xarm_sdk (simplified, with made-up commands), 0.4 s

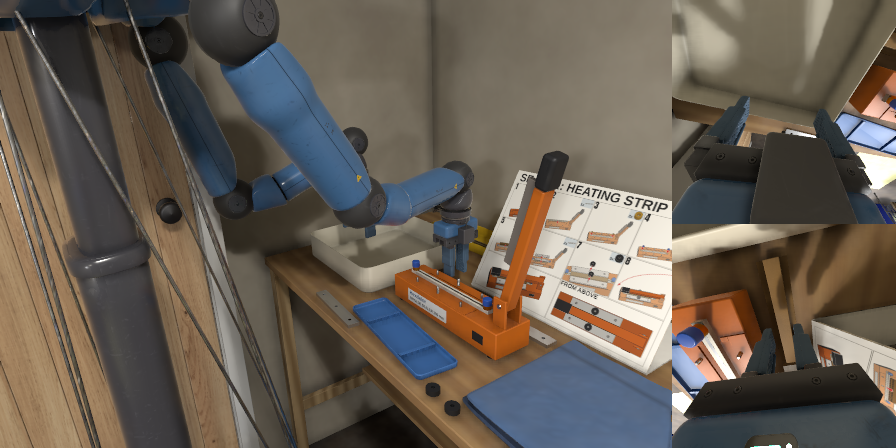R 592 -100 841, 0 0 -100, 100 -6 0, 28. L 478 134 913, 0 0 -100, 0 -100 0, 94. Base. Camera -166 -844 1347, 48 81 -34, 84 -53 -8
right.set_servo_cartesian([591.5, -100.2, 841.0, 180.0, -0.1, 86.4])
right.set_gripper_position(252)
left.set_servo_cartesian([478.2, 133.8, 912.9, -180.0, 0.0, 0.0])
left.set_gripper_position(850)
base.move(0.0, 0.0, 0.0)

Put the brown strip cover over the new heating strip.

right.set_servo_cartesian([591.6, -100.3, 810.3, 179.9, -0.1, 86.4])
